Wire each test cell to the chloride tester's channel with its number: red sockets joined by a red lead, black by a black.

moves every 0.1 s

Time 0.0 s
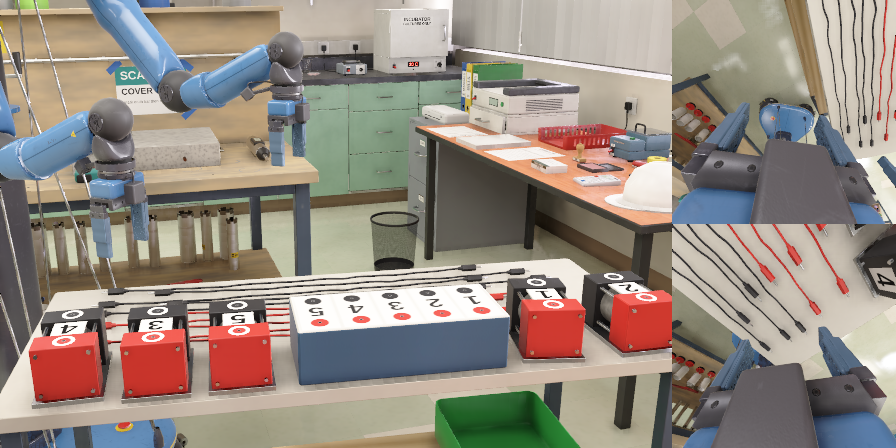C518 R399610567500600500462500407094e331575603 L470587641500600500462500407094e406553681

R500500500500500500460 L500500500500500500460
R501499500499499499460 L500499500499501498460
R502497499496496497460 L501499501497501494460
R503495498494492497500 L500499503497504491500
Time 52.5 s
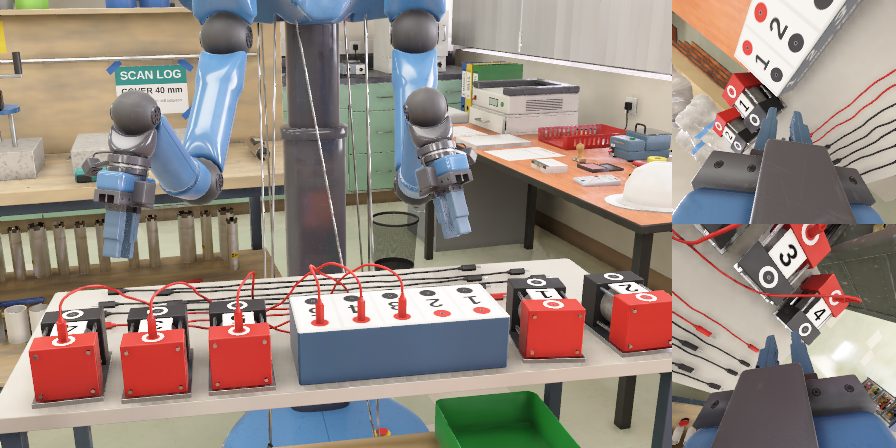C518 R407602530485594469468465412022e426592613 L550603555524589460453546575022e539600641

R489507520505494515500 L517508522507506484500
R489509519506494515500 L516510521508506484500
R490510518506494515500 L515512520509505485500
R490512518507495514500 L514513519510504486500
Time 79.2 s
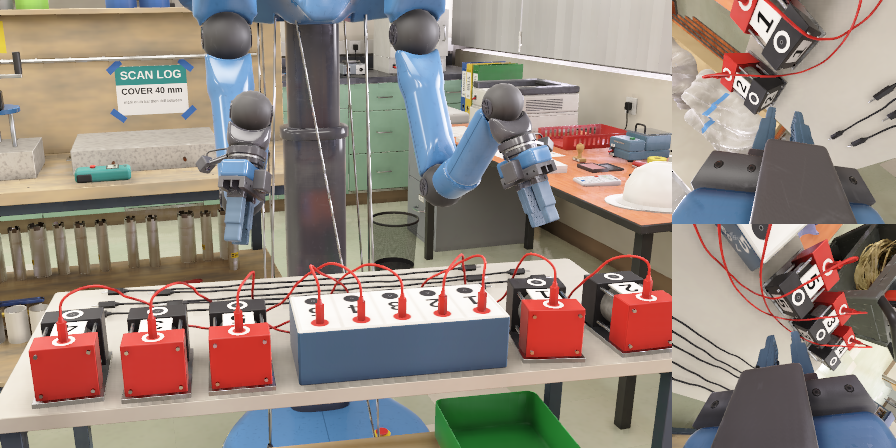C518 R450602546488587453475451416022e445604632 L589602570532588464456547576025e554604648

R451507513504496519500 L476508519508507487500
R453508513505497518500 L476510519509508487500
R453509513506497517500 L477511519509508487500
R454510513508497517500 L478512518509507488500
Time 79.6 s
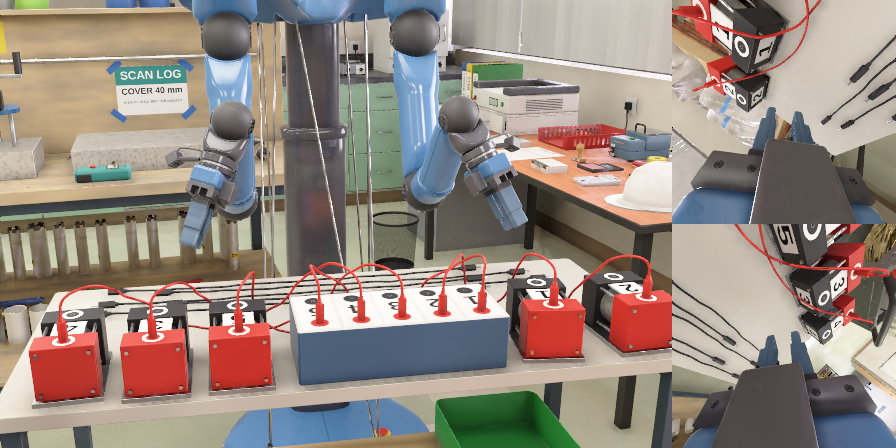C518 R429605552467585458492454412022e440607638 L579606579546583470475545586025e545608658

R456512513509498516500 L478514516510507488500
R457515513511498515500 L479516515511507488500
R458516512512499514500 L480519515511507489500
R460518512513500513500 L482521513511506489500
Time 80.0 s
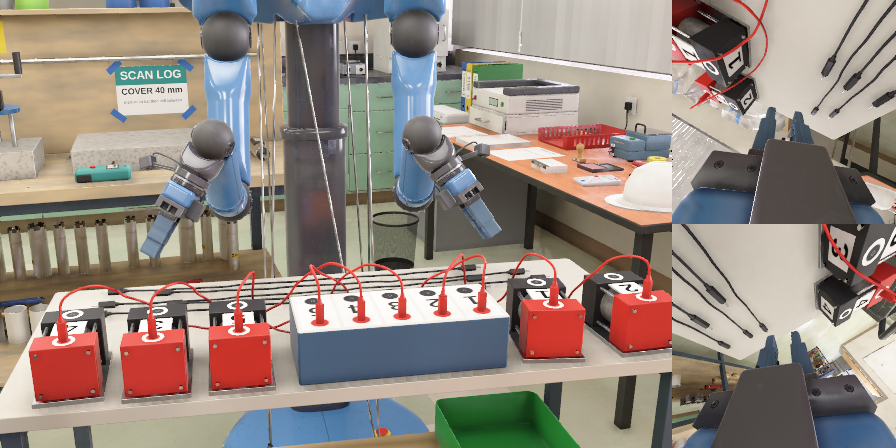C518 R410612558449581471504469405022e437608642 L570613586558578477493534594025e540611666

R462521512514500512500 L484524512512505489500
R465524510513500512500 L486526510513504489500
R469529509512499513500 L489526508513503490500
R475530507510497513500 L493525507513501492500
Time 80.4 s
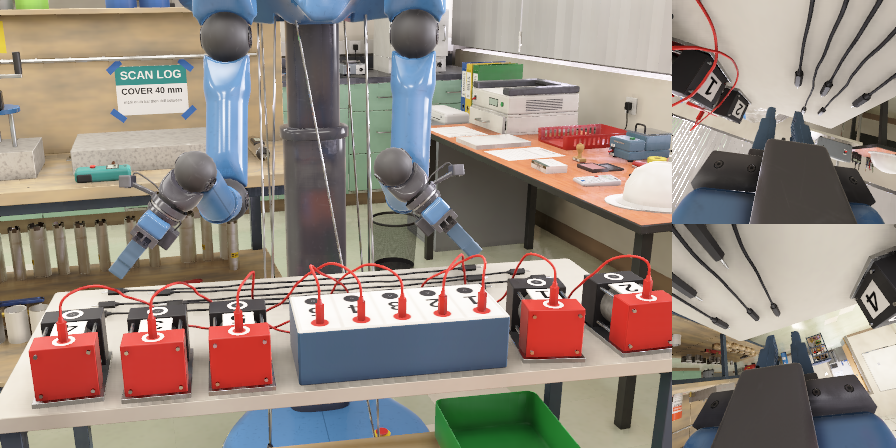C518 R394623563435575487509490401022e435609645 L563624591570570487503515599025e538612671

R483527503506496512500 L496523505512499493500
R491522501504496510500 L498519503509499495500
R496518500502497507500 L500515501506499497500
R499511500 L500510500503500498500
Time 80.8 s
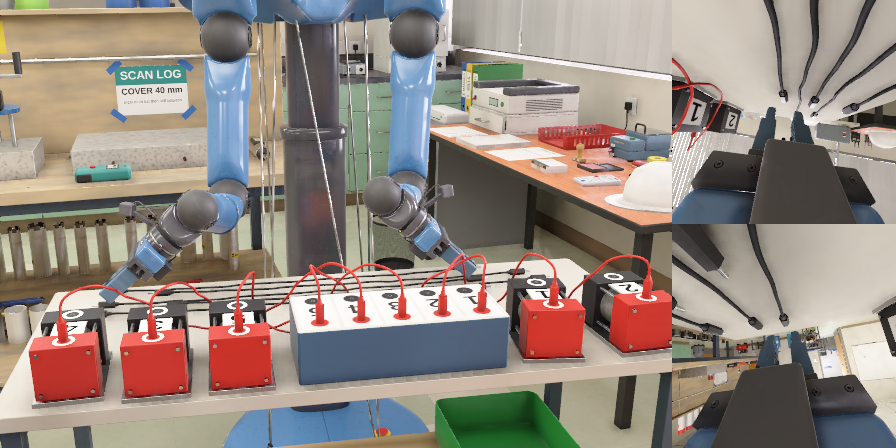C518 R389633564425565489515500401022e435611649 L562633592576565498503501600025e537612669

R500505500500499501500 L500504500501500499500
hold
hold
hold
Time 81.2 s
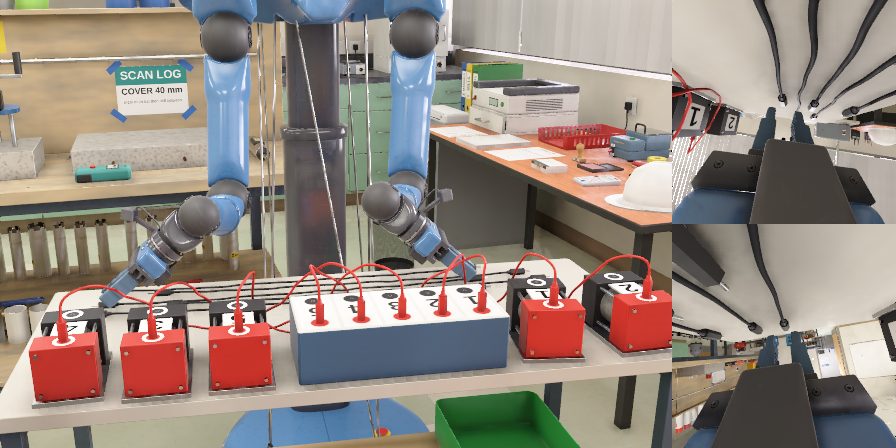C518 R389634564424564488516500401022e435611650 L562634592577564498503500600025e537612669

R496504498 L505504498
R491509496 L509508496500499500500
R492510497 L508511497
R495510498 L506512499
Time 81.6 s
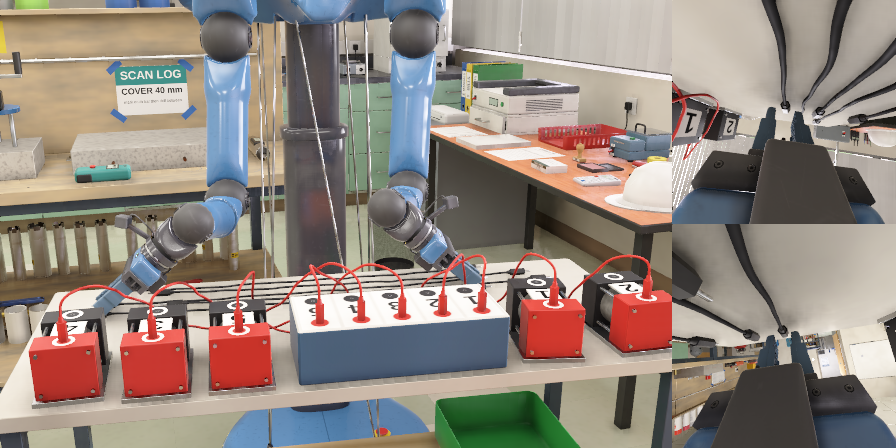C518 R386638563424564488516500401022e434611649 L565638591577564499501500600025e538611668

R497508499 L503510501
R499504500 L501505501
R500501501 L500503500
hold
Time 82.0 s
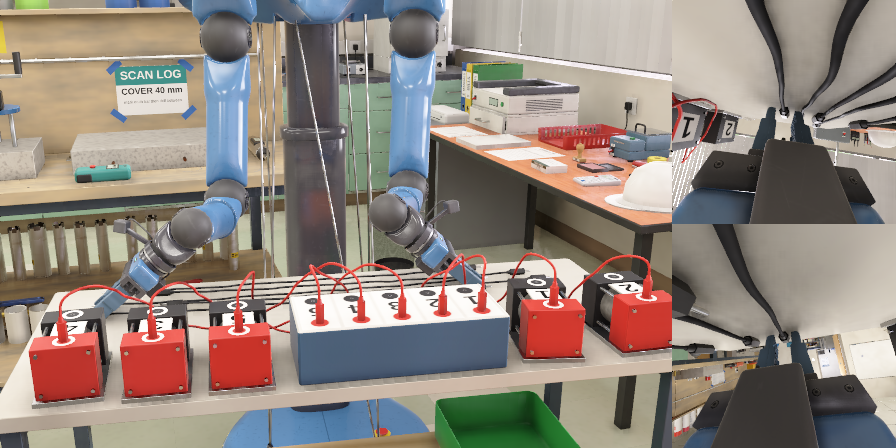C518 R385640563424564488516500401022e434611649 L566640591577564499502500600025e538611669

hold
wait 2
R500500499500500500478 L500503500499500501475
hold
hold
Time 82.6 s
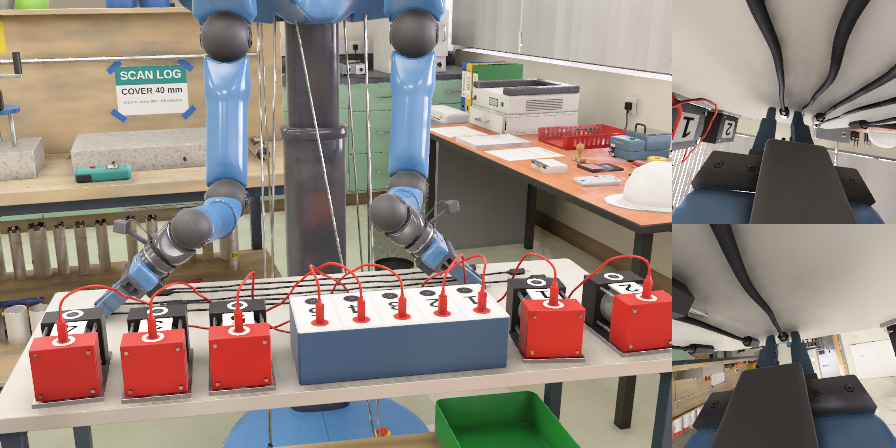C518 R385640563424564488516500401020e434611649 L566640591577564499502500600017e538612669

R501500500
hold
hold
R500498500 L500499500
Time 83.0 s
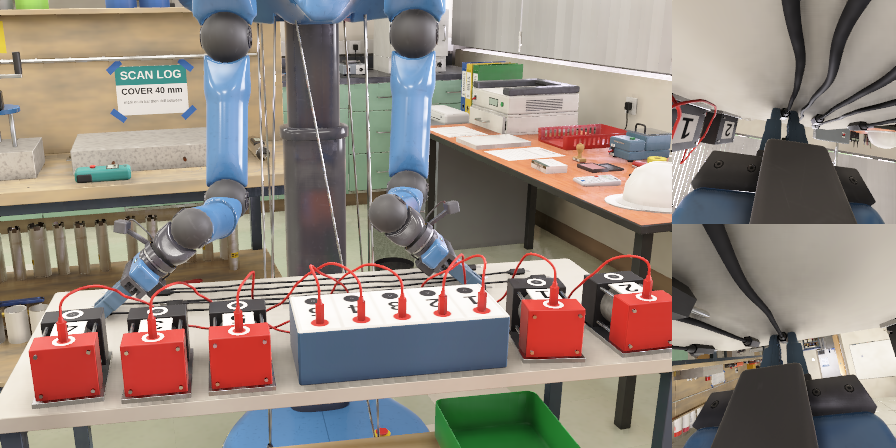C518 R385640563424564488516500401013e434611649 L566640591577564499501500600013e538612669

R501489501500500499500 L498490500498501501500
R503478502499501497500 L496478500496502502500
R507468503497504492500 L493470498491503505500
R511462502495506488500 L489467496487503508500
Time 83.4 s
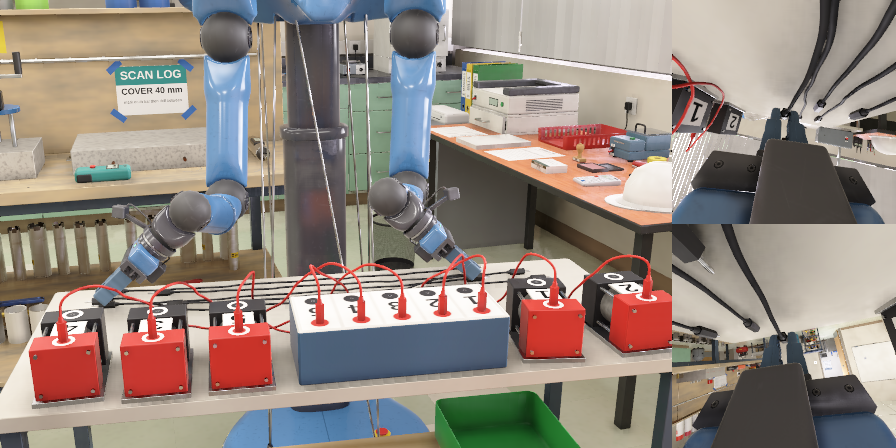C518 R387631563428568488513497401013e434610648 L564632590574567492504508600013e538612671

R515461499493506486500 L486467493485503510500
R518463495491504486500 L483468490484502510500
R520466492488502487500 L480470487485501511500
R521470490486501489500 L479472485486500512500
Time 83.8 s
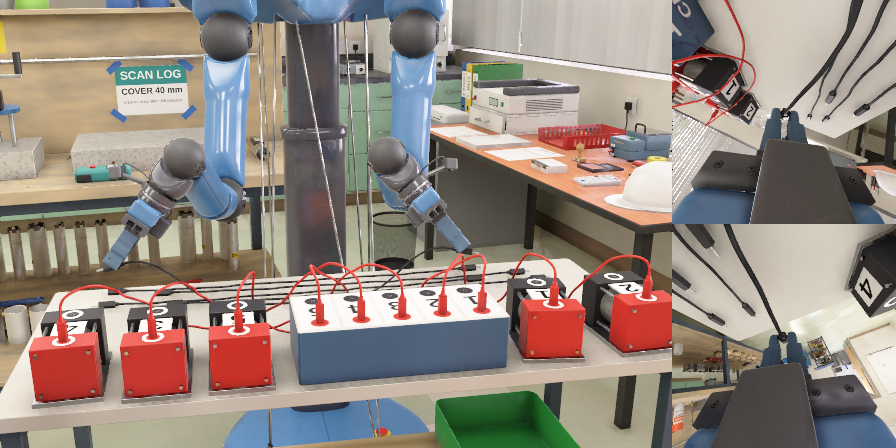C518 R395615562443580481505480402013e433608642 L556618586561574473504531595013e538612671

R522474489486501489500 L477474484486499512500
R523478489487501489500 L476476483487498513500
R523480488487502488500 L476480483488497514500
R523482487488502487500 L476482482489496515500
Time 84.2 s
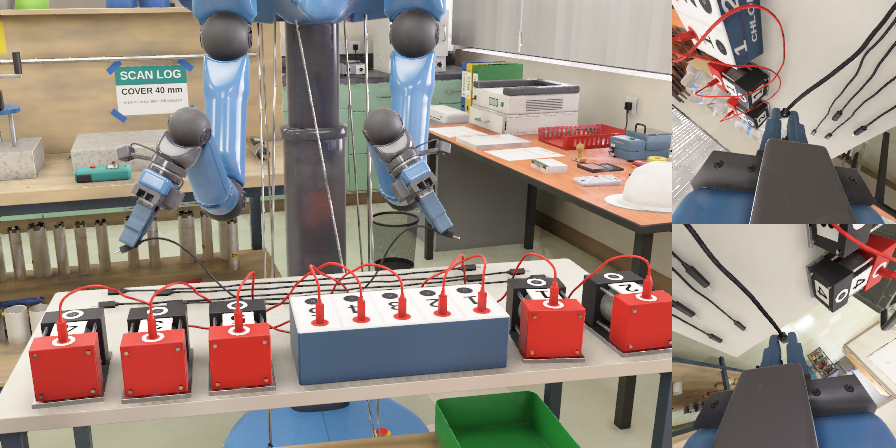C518 R405604556456582465498460409013e434607638 L546607579547578459493549587013e535610664

R524485487490502486500 L475484481490496516500
R524487487491503485500 L474485481491496516500
R524488487492504484500 L473486481492496516500
R524490487493504484500 L473488480493495517500
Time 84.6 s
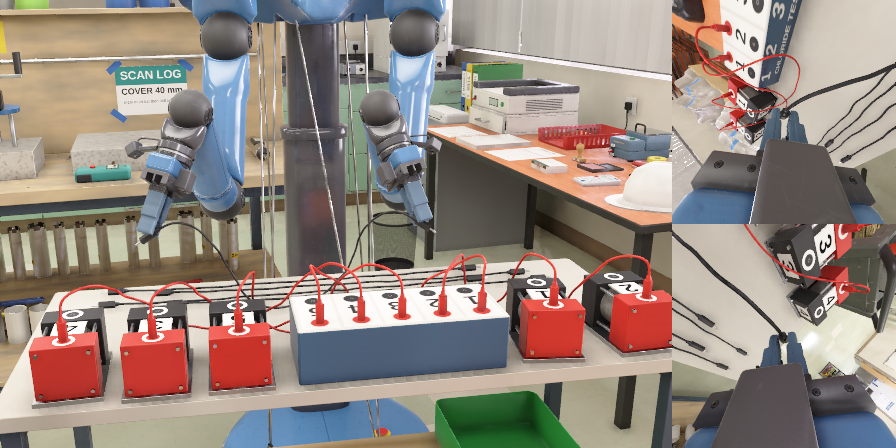C518 R415598550473585454483449416013e434605634 L534601571530582451474557578013e533607656

R524491487494504484500 L473489479494495517500
R524493487495504483500 L472490479495495518500
R525494487496503483500 L470492478497494518500
R525496487498503483500 L470493476498494518500
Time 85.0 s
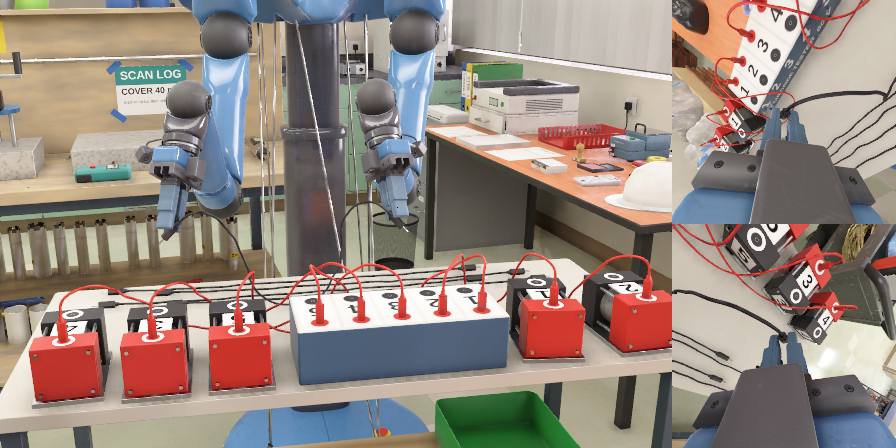C518 R426595544491585448465449422013e434603630 L521596561512584447452552571013e530603647

R525497486499504483500 L469494475500494517500
R525499486501504483500 L468496475503493517500
R525501486503504483500 L467499474505492516500
R524502486504504483500 L467502473507492515500
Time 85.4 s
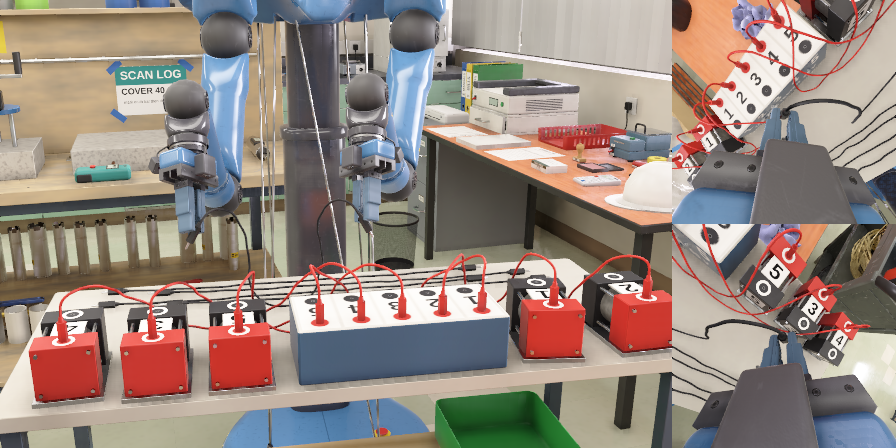C518 R437595538510586449448461424013e434600625 L507595550496587451434534566013e526596637

R524505486506504484500 L467506471507491515500
R523508486507504484500 L468509470505490515500
R523511486507504484500 L473512472500490515500
R521513486506504485500 L478513475495491514500
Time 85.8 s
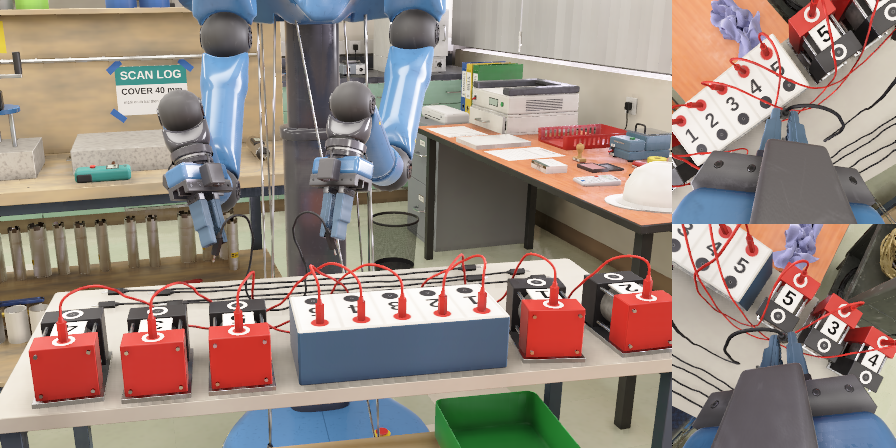C518 R448599531528585457436483425013e433597620 L493599537483588456419513557013e523588628

R517514488503505486500 L484514479493492513500
R513514489500505487500 L489515484492493512500
R509514491498504489500 L493514488493494510500
R505513493498504492500 L497513491494495507500
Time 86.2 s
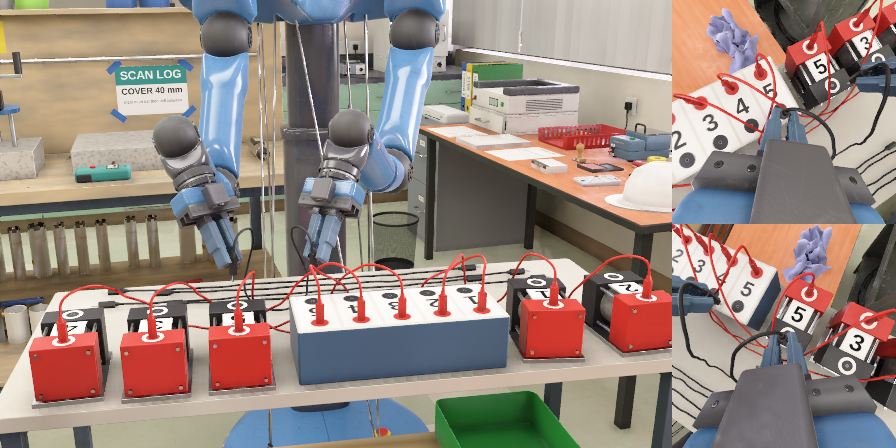C518 R454605526542579456429498429013e433598621 L487605530473580446412502547013e524591631

R503511495499503495500 L499512494497497504500
R502509496499501498500 L500510496499499502500
R500507498 L500507498
R500504500 L500505500
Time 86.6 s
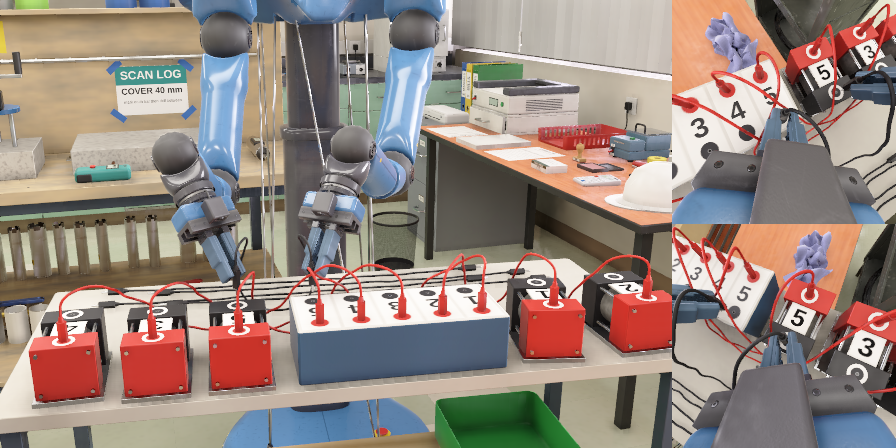C518 R455609524544577454427500431013e433599623 L486609527471577443411499545013e525593633

R500502501 L500503501
R500501501
hold
R500500500
hold
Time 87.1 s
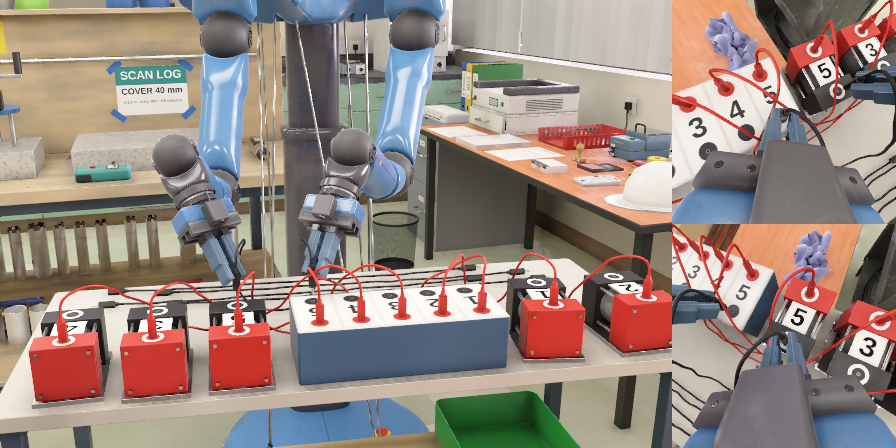C518 R455610524544577454427500431013e433599623 L486610528471577443411500545013e525593633

hold
R499504499 L501503498500500501500
R499507499 L501506497
R500508499500500499500 L501507498500500501500
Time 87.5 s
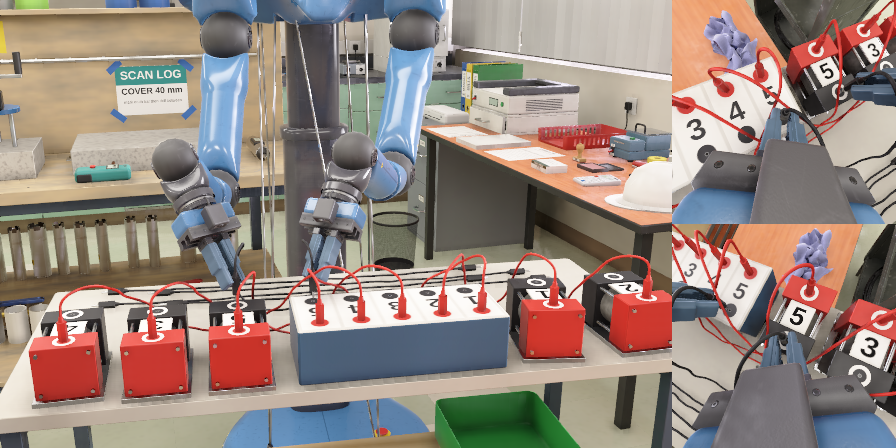C518 R455612523544577454428500431013e433600624 L487612527470577443411499545013e525593633

R500507500 L500506500
R500506500 L500506501
R500505500 L500506501
R500505500 L500505500
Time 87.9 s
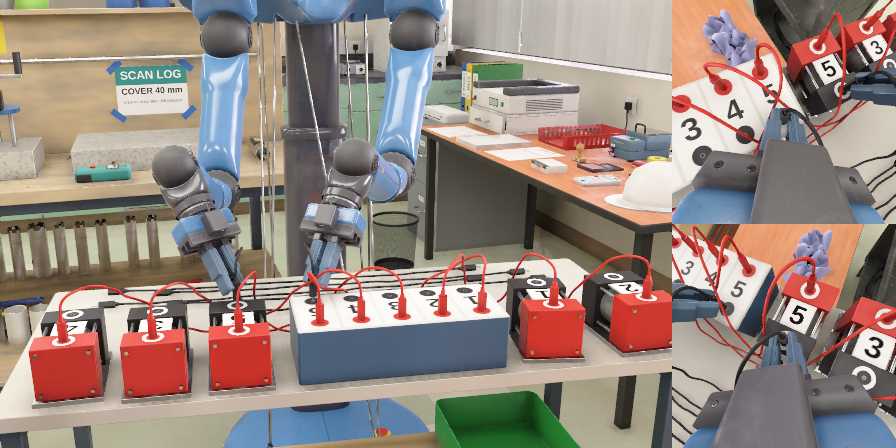C518 R455614523545576453428500431013e433600625 L487614527470576442411498545013e526593634

R500504500
hold
L500502500
hold
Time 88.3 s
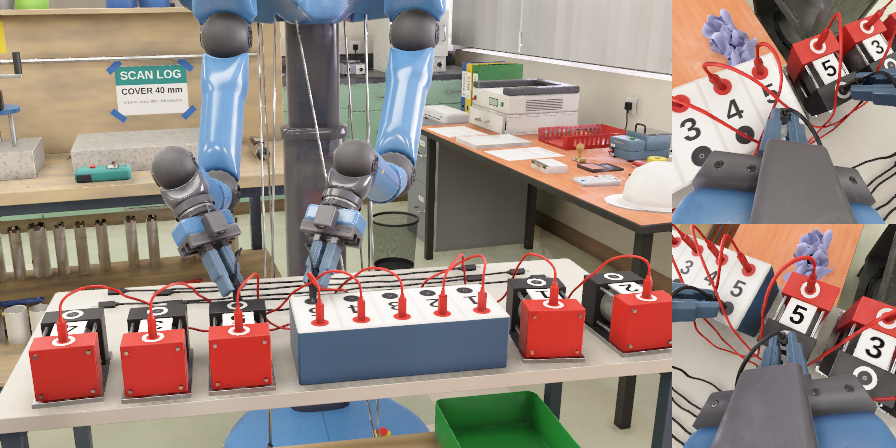C518 R455615523545576453428500431013e433600625 L487614527470576443411498545013e526594634

hold
R500506500501500501500 L500505500
R500512500 L500511499501500499500
R500516500502500502500 L500515499502500499500
R500519499 L500518499503500499500
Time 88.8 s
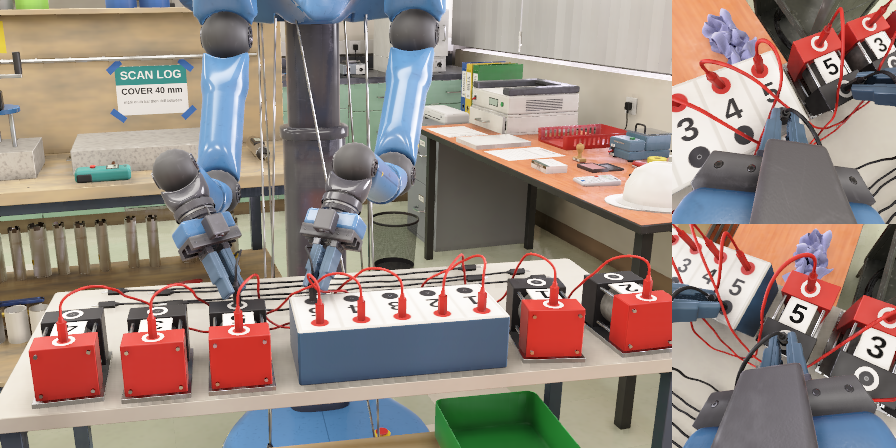C518 R455616523545576452428499431013e433600625 L486616527470576442411499545013e526594634

R501521499504500502500 L500518499
R501521499 L500520499504500498500
L500521499505500498500
hold
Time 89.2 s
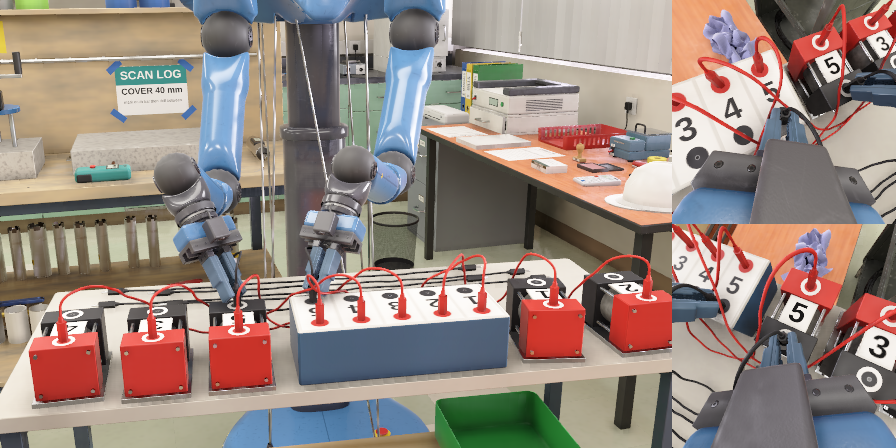C518 R455617523544575452427499431013e433601625 L486617527471576441410500545013e526594634

R500515499 L500515499505500499500
R500508499504500501500 L500508499504500500500
R500504500503500501500 L500504499503500500500
R500501500 L500501500
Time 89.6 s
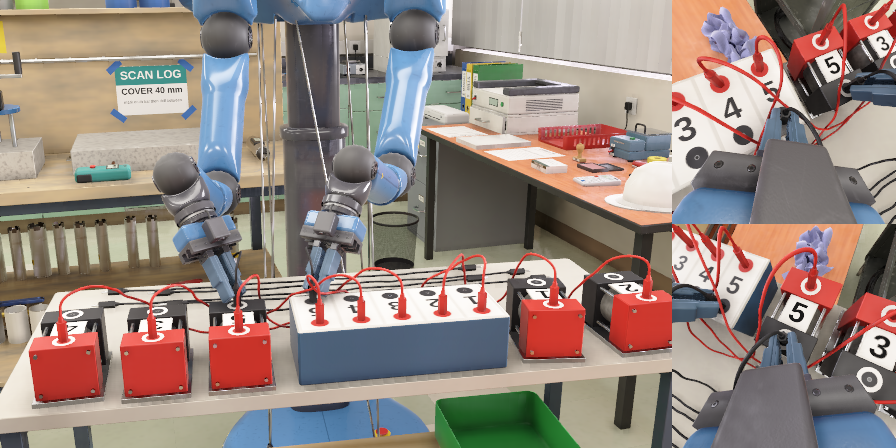C518 R455617523545576453427500431013e433601625 L486617527470576443411499545013e526594634

R500500500501500501500 L500499500501500500500
hold
hold
R500500500500500500510 L500499500500500500510
R500500500500500500509 L500499500500500500509
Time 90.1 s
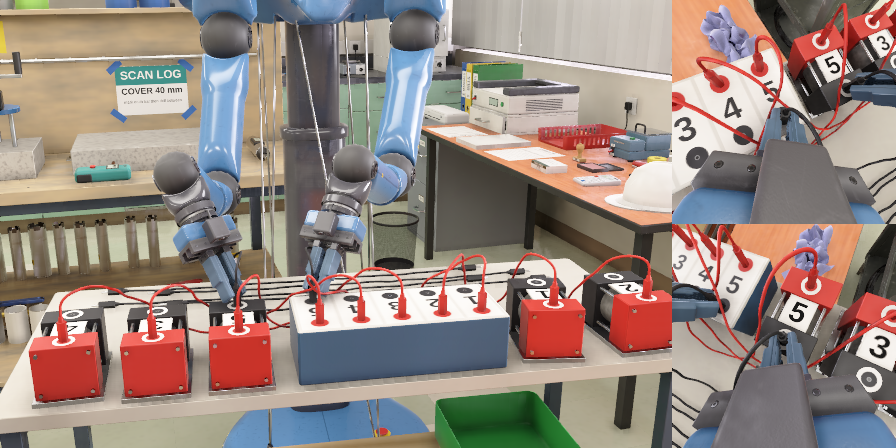C518 R455617523544577453427500431013e433601625 L486617527470577443411498545013e526594634

hold
L500500500
R499498502 L501498502
R495490507 L505490508500500499500
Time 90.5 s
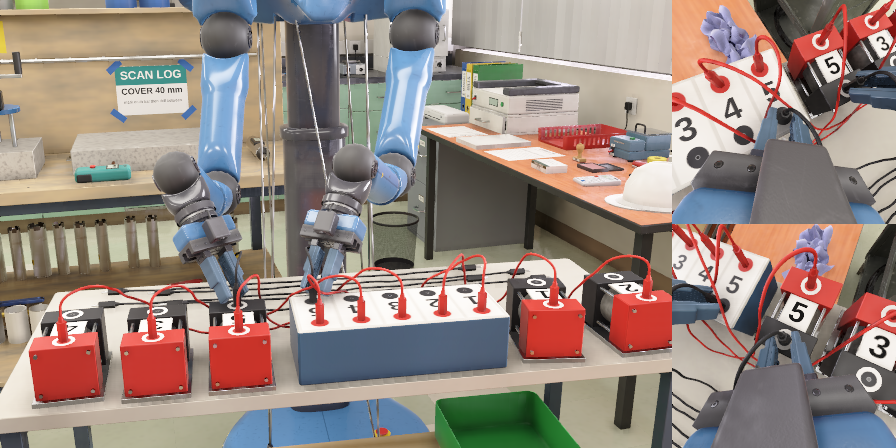C518 R455617524544577453427500431022e433601625 L487616527470577443411498545022e526594634

R491482512501499502500 L510483515501501498500
R489480516502496508500 L516481522505504493500
R488481519503494513500 L523481527509507488500
R487483521502493515500 L530483530509508486500
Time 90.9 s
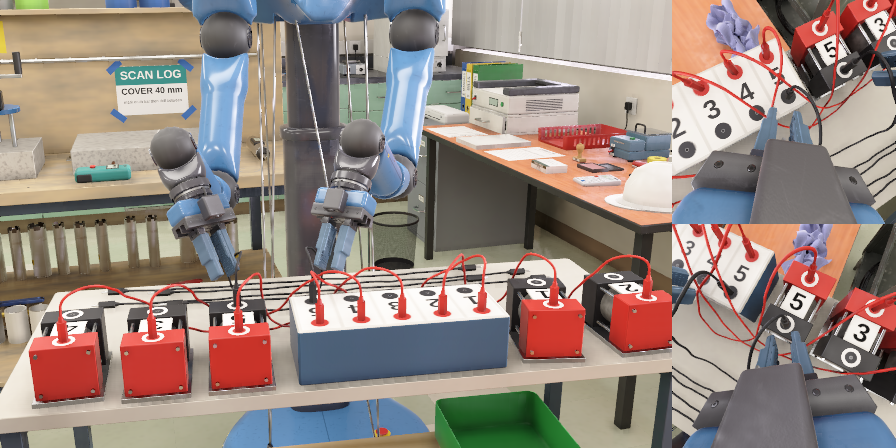C518 R450609530538582458431494428022e432600625 L494609536475583450413504550022e527595635

R486485521499494516500 L535485531507508486500
R486487520495495516500 L539487532503507487500
R486488520493495515500 L542489533499507488500
R487491521493496515500 L544492532495507487500
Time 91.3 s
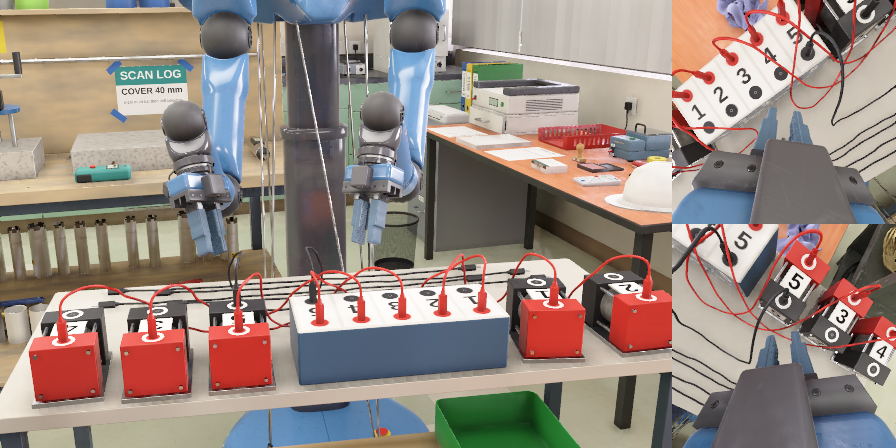C518 R444603539521587455441475423022e434602628 L511603550487589455422518559022e532598639

R488493520493496516500 L545493531493506486500
R488495518495495516500 L546496530495506484500
R488498517497495516500 L545498529497506483500
R488500517498495516500 L543501527499505482500
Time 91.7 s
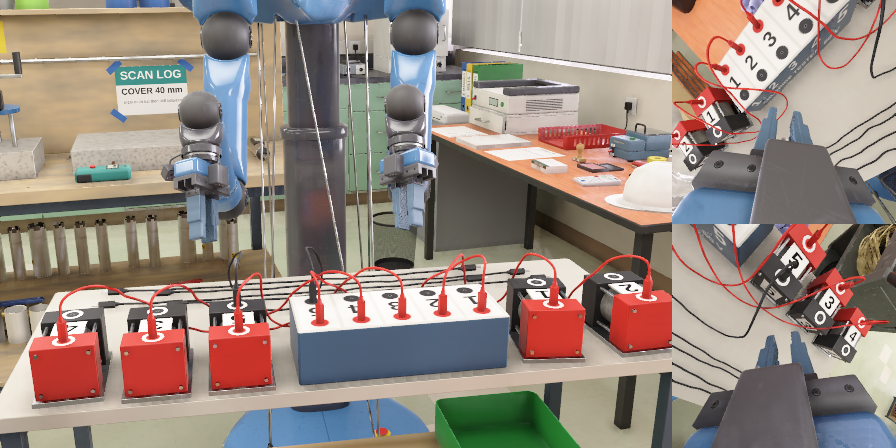C518 R438601548503586449455456422022e436606635 L530600563502586448434540564022e537605650

R489500517499495516500 L542502526501504482500
R490502517501495516500 L539503525503504482500
R490504516502495517500 L538504524505504482500
R490504516503495517500 L536505523507504482500
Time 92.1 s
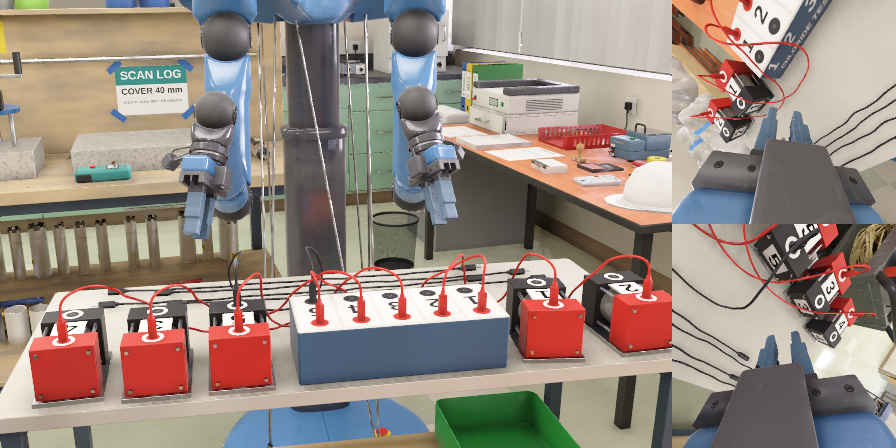C518 R434602555486585449474447419022e438608641 L548602573521584450451553569022e540609659

R490505516504495516500 L535506522508504483500
R491507515505495515500 L533507521509504484500
R492509514505495515500 L532507520509503484500
R492509514506496516500 L531509520510503484500
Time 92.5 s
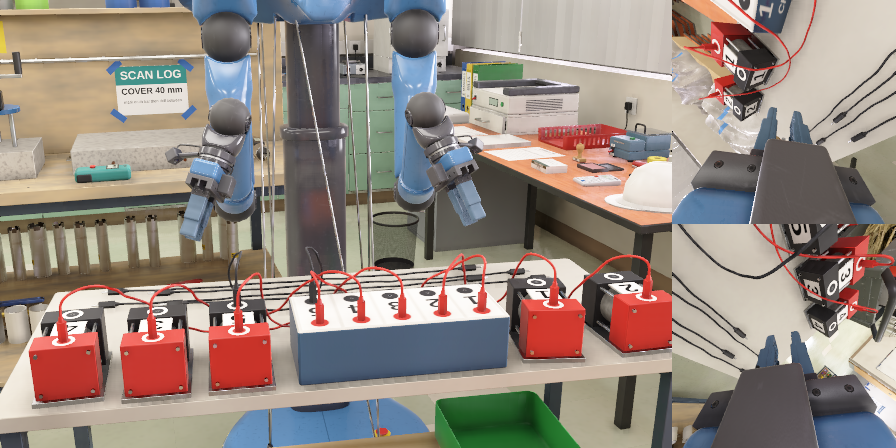C518 R430605562469583453493449414022e439610647 L563605583540582459470554579022e541611665

R492511514507496516500 L530510520512503485500
R492513514507496515500 L530512520513502487500
R492515513508496514500 L530514520513501488500
R492517513509497514500 L529515520514500489500
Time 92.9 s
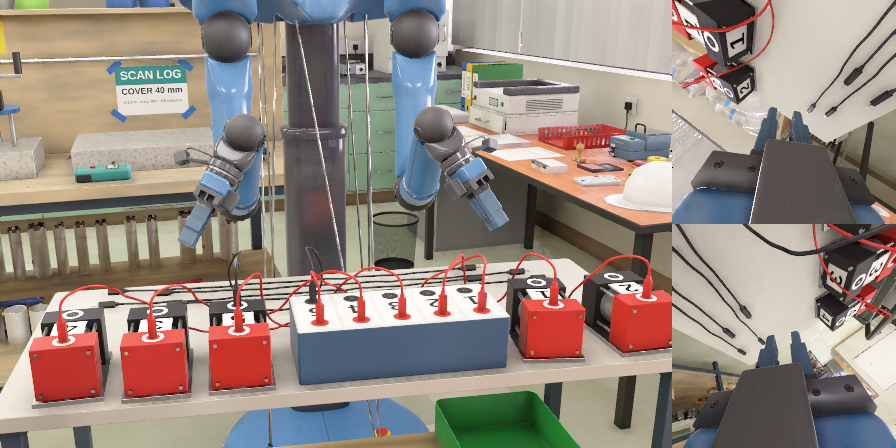C518 R426610568453579461509460409022e440612654 L577610591555579472483543589022e543612671

R493519512510498514500 L528517519515500490500
R494522511511499513500 L526520518516499491500
R494524510511500513500 L524523517517498492500
R495526509511501512500 L521526514517497492500
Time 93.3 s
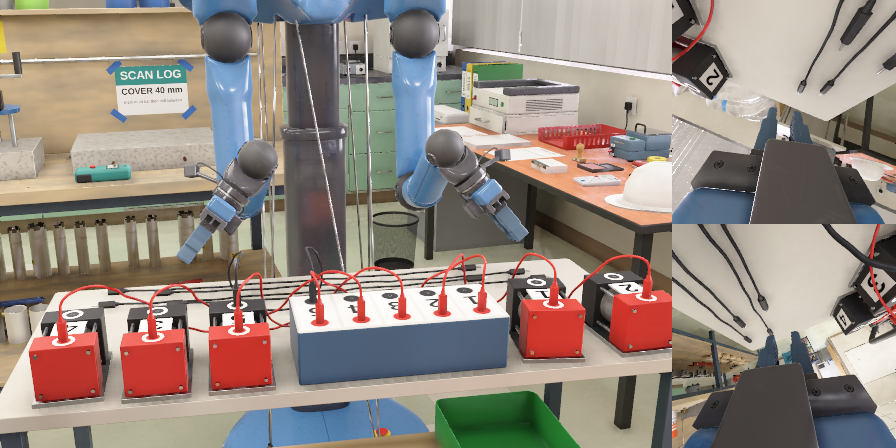C518 R423620573438573472518478404022e440613658 L589619599566574492487522597022e543613674

R496527507511502511500 L517527512516497493500
R497524505510503510500 L512526509514498494500
R498520503508503508500 L508523505511498494500
R499517501506502505500 L505519502507499495500
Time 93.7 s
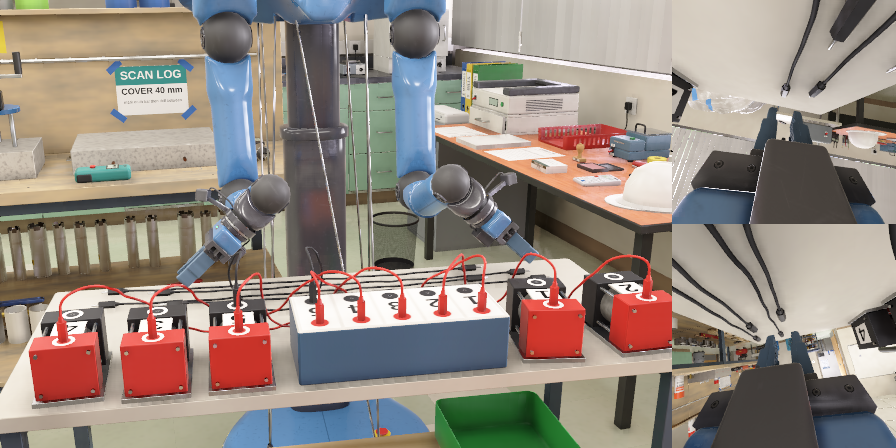C518 R422631576426566486516496401022e440612657 L595631603574567510484503599022e544613674

R499513501504500503500 L502514501503501497500
R499506501 L500507501501501499500
R500501501
hold
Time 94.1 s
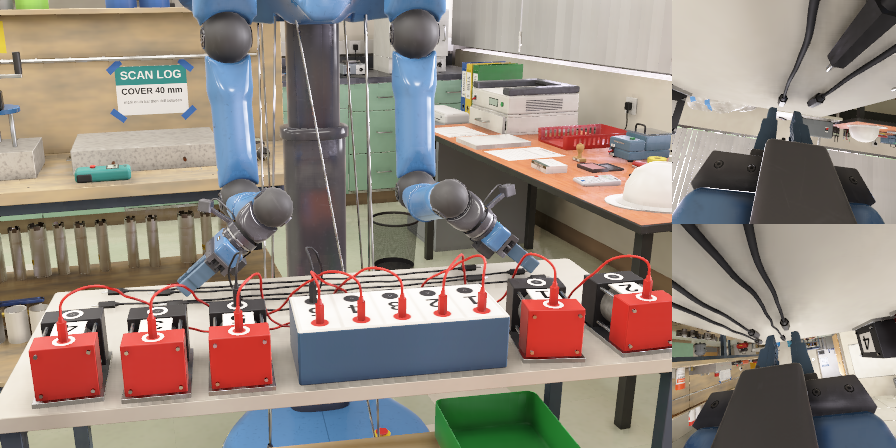C518 R422634576425565488516500401022e441612657 L595634603576564512485500599022e543613674

hold
hold
hold
R500500499
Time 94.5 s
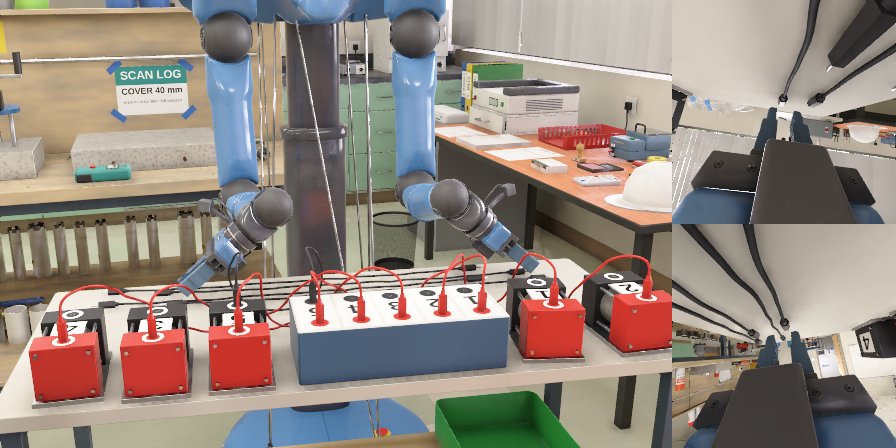C518 R422634576425565488516500401022e441612657 L595634603576564512485500599022e543613674

hold
hold
R500501500 L501501500
R496505497500501501500 L505504499
R491509495 L509507498
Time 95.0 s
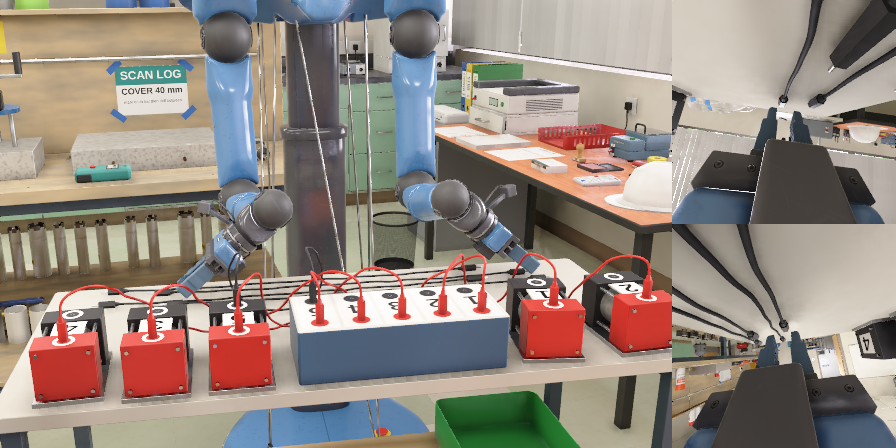C518 R421635575424564489515500401022e441612656 L596635603576564512485500599022e544613674

R491511496 L508510498
R494511499499500500500 L506512500
R497508500 L503510501
R499504501 L501506501
